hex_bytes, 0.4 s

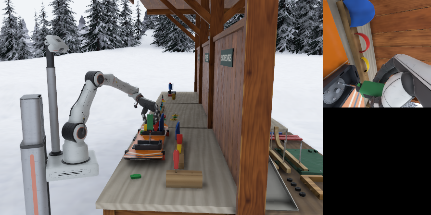R -79 451 2023, 1 69 -73, 100 3 4, 36, tips 17 35 176, 29 92 177, 6 93 178, -18 93 173, -39 93 155. Base. Camera 677, 0 17 99, 100 0 0

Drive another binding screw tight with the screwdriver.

83580282B800800800D868788148078008008008008008008008008007ED80D7F7800800800
